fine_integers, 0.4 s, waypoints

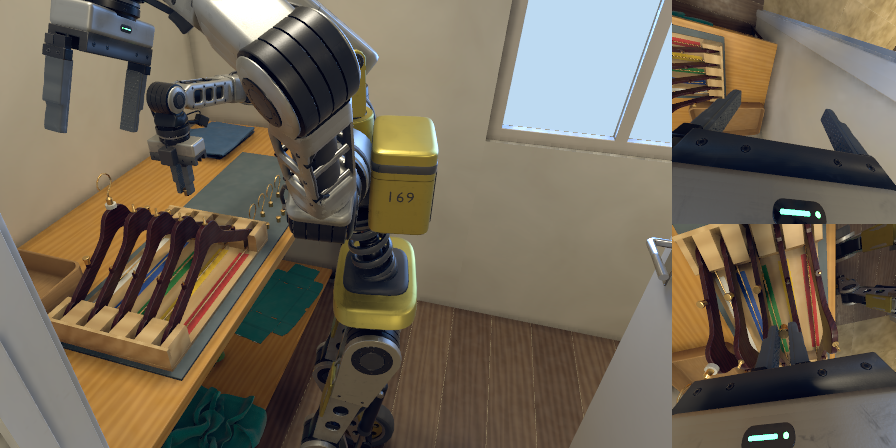R 409 -107 630, -1 0 -100, -98 19 1, 13. L 302 305 957, 19 35 -92, 12 92 38, 110. Base. Camera -26 798 1166, 8 -83 -56, -99 -10 0
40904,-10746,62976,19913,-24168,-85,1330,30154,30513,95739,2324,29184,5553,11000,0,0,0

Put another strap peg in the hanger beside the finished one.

50331,271,63381,19986,-24251,-55,0,30157,30517,95743,2328,29195,5539,11000,-8,6,3
